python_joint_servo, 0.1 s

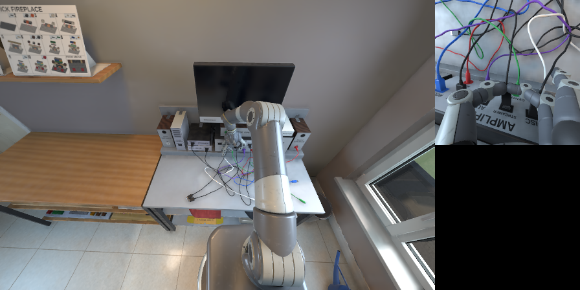R joints 5 55 15 78 -48 66 -83, 695 -6 129, -6 -22 -97, 1 97 -22, 0, tips 0 -13 158, 30 95 177, 0 7 161, -30 95 176. Torso joints 812. Base. Camera 18 153 921, 68 -3 -74, -4 -100 0
arm.servo_j([0.083, 0.960, 0.266, 1.368, -0.845, 1.149, -1.454])
arm.gripper.move(0.000)
arm.move_thumb(0.000, -0.013, 0.158)
arm.move_index(0.030, 0.095, 0.177)
arm.move_middle(0.000, 0.007, 0.161)
arm.move_ring(-0.030, 0.095, 0.176)
torso.move(0.812)
base.move(0.000, 0.000, 0.000)

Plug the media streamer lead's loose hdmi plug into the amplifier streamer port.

arm.servo_j([0.077, 0.969, 0.266, 1.328, -0.848, 1.176, -1.476])
arm.move_thumb(0.000, -0.002, 0.152)
arm.move_index(0.030, 0.095, 0.176)
arm.move_middle(0.000, -0.008, 0.151)
